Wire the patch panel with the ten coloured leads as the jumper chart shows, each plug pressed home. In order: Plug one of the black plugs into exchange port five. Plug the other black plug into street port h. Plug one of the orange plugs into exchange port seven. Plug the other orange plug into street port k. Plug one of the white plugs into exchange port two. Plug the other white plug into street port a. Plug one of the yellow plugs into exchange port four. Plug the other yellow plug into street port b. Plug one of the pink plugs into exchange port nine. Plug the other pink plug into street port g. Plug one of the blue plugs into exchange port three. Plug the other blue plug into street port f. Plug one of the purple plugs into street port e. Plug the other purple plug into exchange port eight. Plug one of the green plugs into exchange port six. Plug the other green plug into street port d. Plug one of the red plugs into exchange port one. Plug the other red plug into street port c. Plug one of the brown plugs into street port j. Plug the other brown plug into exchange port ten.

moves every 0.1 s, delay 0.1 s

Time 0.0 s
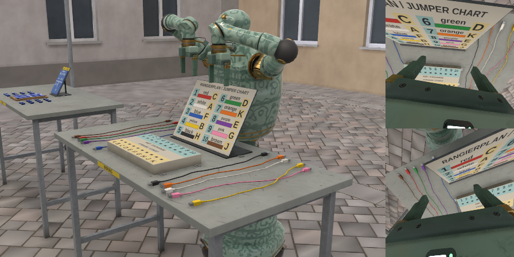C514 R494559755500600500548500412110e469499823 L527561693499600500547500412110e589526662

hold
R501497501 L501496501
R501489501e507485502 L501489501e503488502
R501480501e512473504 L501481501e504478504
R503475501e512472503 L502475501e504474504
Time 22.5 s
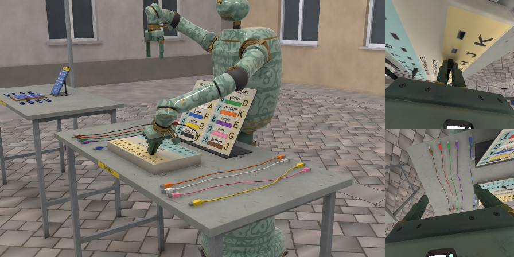C514 R450542793500600500561500421110e471496861 L458619647466582545420500440012e540551646

hold
L501505502
L502500500500501498515
L502499500
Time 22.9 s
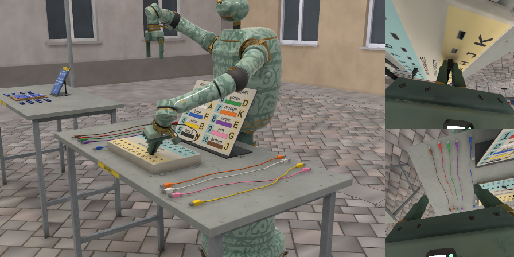C514 R450543793500600500561500421110e471496861 L458619647467583545420500440014e541550646

hold
L501498501499500500500
L502495499
L507477492500499499500
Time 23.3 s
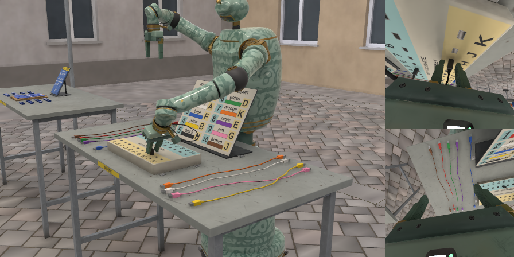C514 R450542793500600500561500421110e471496861 L459618647468583545419501441027e541550646

L515456485501498496500
L524447488503494489500
L531451495505490482500
L543463500505487477500
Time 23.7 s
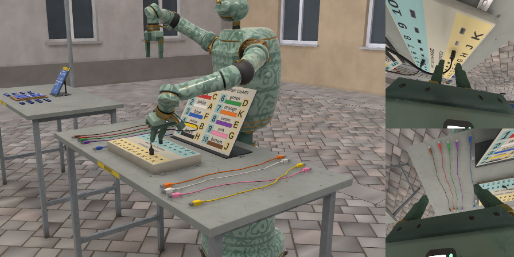C514 R450542793500600500561500421110e471496861 L467601642474585546425512435027e549539641

L554478504504486476500e529481491
L561490506503487477500e534486492
L564497507503487477500
L565499508502487477500
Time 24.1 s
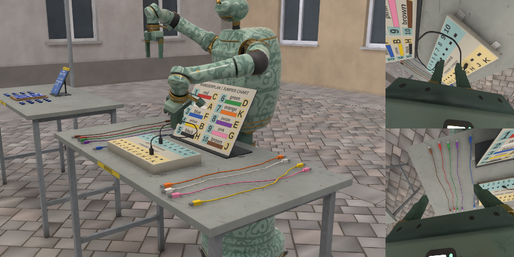C514 R450543793500600500561500421110e471496861 L494593645497588548452541422027e565534638

L564499508501488477500
L563500507500488477500
L564500507499488477500
L565500507498488476500
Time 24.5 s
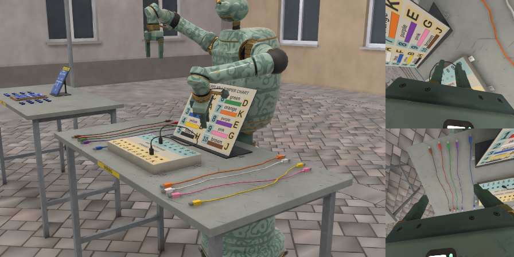C514 R450542793500600500561500421110e471496861 L522593648517586549484551416027e582534639

L564501508498489476500
L563504510497489476500
L561508512495489477500
L559513514494489477500
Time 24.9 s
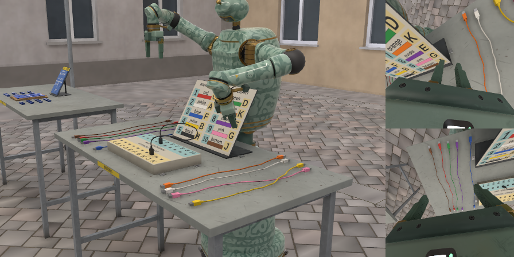C514 R450542793500600500561500421110e471496861 L546595652534580550512549414027e597534643

L557518517494489476500e523498508
L555522519493490477500e519499508
L553524519492491478500e513499506
L550527518491491477500e504500502
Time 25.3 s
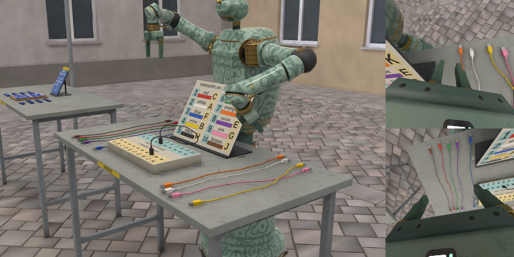C514 R450542793500600500561500421110e471496861 L570604660552569549541530414027e605533647

L544533516491491477500
L529541510492494481500
L516545505493496486500
L506529502496498493500
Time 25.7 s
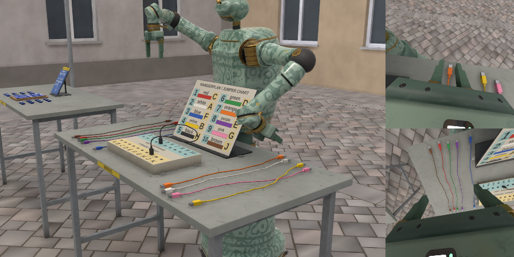C514 R450542793500600500561500421110e471496861 L586621666567556549556504417027e594536642

L502511500
hold
hold
hold
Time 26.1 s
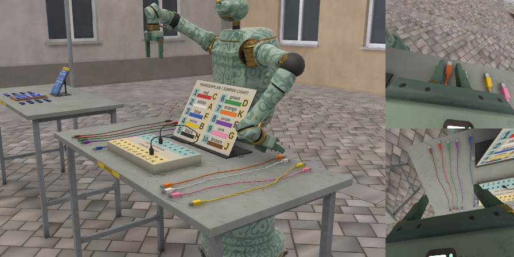C514 R450542793500600500561500421110e471496861 L587626666569554548558500418027e592537642

L499500500
L500501500
L501507499
L501513498
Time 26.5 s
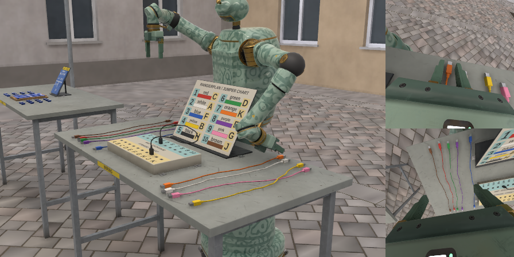C514 R450542793500600500561500421110e471496861 L587627666569554548558500418027e590538641

L500514498
L500512499
L501507501
L500503501499500500473
